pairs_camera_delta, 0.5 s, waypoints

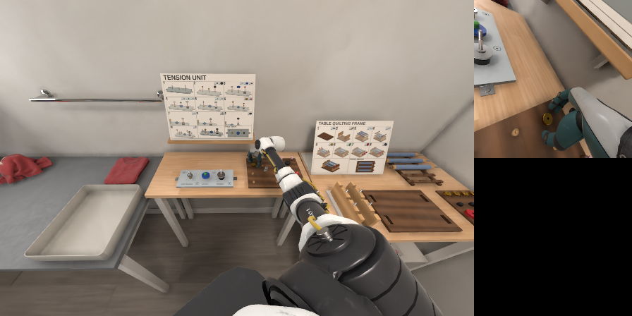R 102 28 928, -2 74 67, -60 -55 58, 44, tips 15 17 124, 24 76 125, 6 76 125, -10 40 66, -21 39 60. Base. Head -37 41. Camera 1483, 1 -74 -67

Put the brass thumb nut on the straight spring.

position x=-5 y=+8 z=+8 rotation rx=+0.1 ry=+0.1 rz=+0.0 grip=-10 thumb thumb_x=+0 thumb_y=+5 thumb_z=+0 index index_x=+0 index_y=-5 index_z=+0 middle middle_x=+0 middle_y=-4 middle_z=+0 ring ring_x=+0 ring_y=+0 ring_z=+0 little little_x=+1 little_y=+1 little_z=-1 | base forward=+0 left=+0 turn_left=+0.0
